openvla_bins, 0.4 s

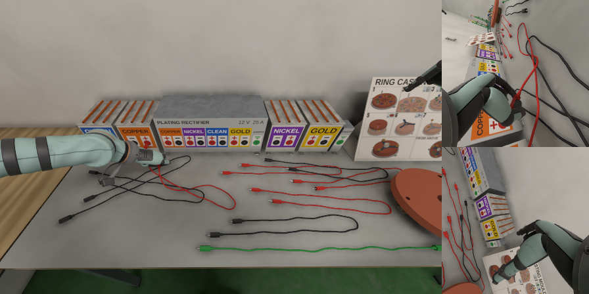R 409 -91 318, 27 59 76, -36 -67 65, 61, tips 13 -11 103, 13 89 104, 5 37 63. L -206 60 573, -6 32 95, -99 10 -10, 1, tips 15 -30 90, 15 -48 92, 5 -38 52. Base. Head 0 34. Camera 508, 0 -70 -72

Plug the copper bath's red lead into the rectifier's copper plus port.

128 128 128 128 128 128 191 128 128 128 128 128 128 128 128 128 132 124 132 127 144 142 1 128 128 128 128 128 128 128 128 128 128 128 128 128 128
